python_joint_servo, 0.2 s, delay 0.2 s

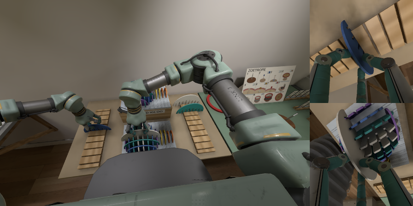R joints 94 5 -107 105 -106 86 -49, 363 46 177, -15 -2 -99, 51 -86 -6, 26, tips 0 -30 146, 3 2 143, -27 15 147. L joints 90 55 -118 99 -116 72 -154, 471 348 87, 0 0 -100, -100 0 0, 31, tips 0 10 147, 26 -15 147, -26 -15 146. Torso joints 451. Base. Camera 105 -6 684, 65 -8 -75, -11 -99 0
right.servo_j([1.648, 0.083, -1.872, 1.829, -1.855, 1.500, -0.857])
right.gripper.move(0.026)
right.move_thumb(0.000, -0.030, 0.146)
right.move_index(0.003, 0.002, 0.143)
right.move_middle(-0.027, 0.015, 0.147)
left.servo_j([1.562, 0.953, -2.064, 1.724, -2.018, 1.264, -2.695])
left.gripper.move(0.031)
left.move_thumb(0.000, 0.010, 0.147)
left.move_index(0.026, -0.015, 0.147)
left.move_middle(-0.026, -0.015, 0.146)
torso.move(0.451)
base.move(0.000, 0.000, 0.000)

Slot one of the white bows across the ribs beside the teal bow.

right.servo_j([1.554, 0.066, -1.938, 1.785, -1.928, 1.434, -0.834])
right.gripper.move(0.023)
right.move_thumb(0.000, -0.029, 0.146)
right.move_index(0.000, 0.000, 0.142)
right.move_middle(-0.026, 0.016, 0.147)
left.servo_j([1.561, 0.953, -2.064, 1.723, -2.019, 1.262, -2.695])
